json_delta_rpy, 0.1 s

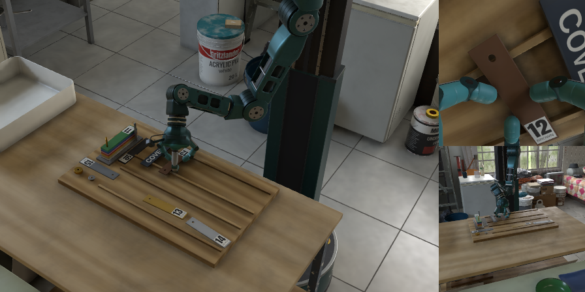R 400 -249 27, 0 0 -100, -91 -40 0, 39, tips 0 -27 136, 26 15 136, -23 13 136. Base. Camera 1661 518 1326, -69 -34 -64, -46 89 3

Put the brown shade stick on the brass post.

{"arm": {"position": {"x": 0.0, "y": 0.0, "z": 7.6}, "grip": 0.16}}
